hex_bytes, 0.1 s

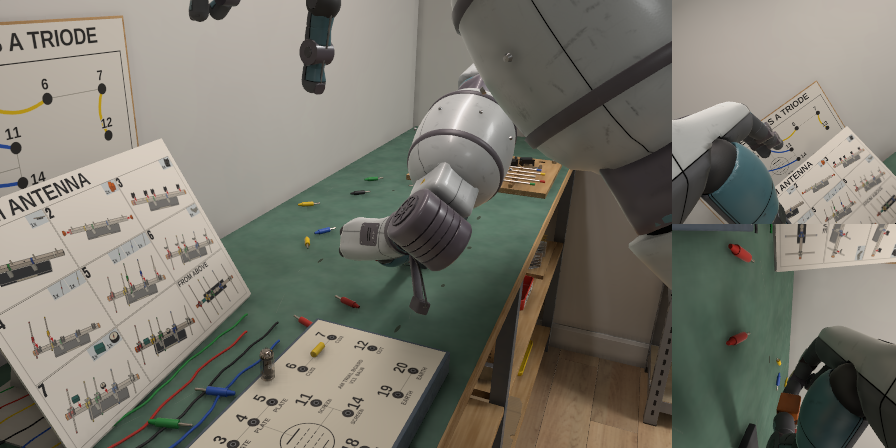R 83 421 939, 33 50 80, -92 -1 39, 7, tips 26 38 132, 26 75 135, 9 55 78. L -71 46 606, -34 91 25, 72 42 -54, 119, tips 21 14 152, 30 -130 154, 6 -130 154. Base. Camera 498, 0 37 93, 100 0 0

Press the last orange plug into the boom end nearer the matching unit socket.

7F980580D800800800FFF800800800800800800800800800800800800800800800000800800800800800800800800800800800800
